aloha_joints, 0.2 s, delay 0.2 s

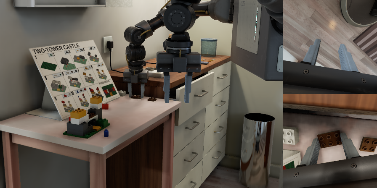R joints 92 63 -122 85 -65 -4 36, 457 -577 15, -3 -15 -99, -98 21 0, 47. L joints 117 28 -113 140 -66 8 108, 369 191 197, 0 0 -100, -100 2 0, 41. Torso joints 717. Base. Camera 500 1151 441, -4 -97 -24, -100 4 1
[2.047, 0.481, -1.969, 2.441, -1.146, 0.147, 1.888, 0.38, 1.604, 1.091, -2.128, 1.487, -1.134, -0.071, 0.622, 0.42, 0.717, 0.000, 0.000, 0.000]

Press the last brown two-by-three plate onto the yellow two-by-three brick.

[2.045, 0.483, -1.971, 2.438, -1.147, 0.147, 1.882, 0.38, 1.676, 1.060, -2.094, 1.557, -1.230, -0.070, 0.635, 0.34, 0.717, 0.000, 0.000, 0.000]
